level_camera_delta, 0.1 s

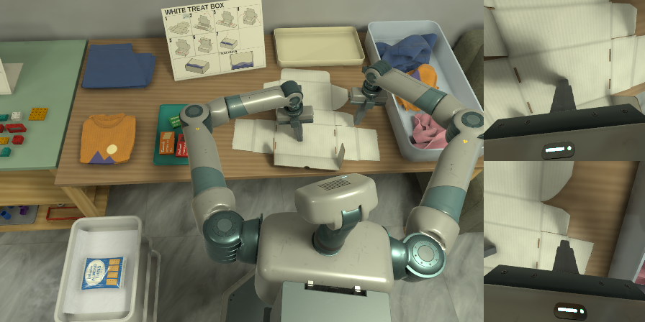R 473 1165 921, -1 100 -1, 100 1 -6, 0. L 246 1205 868, 26 97 -2, 96 -26 -11, 0. Base. Camera 1981, 1 85 53, 100 -1 0

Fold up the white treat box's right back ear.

R525531524501498499501 L499509499499500500500 B500500500
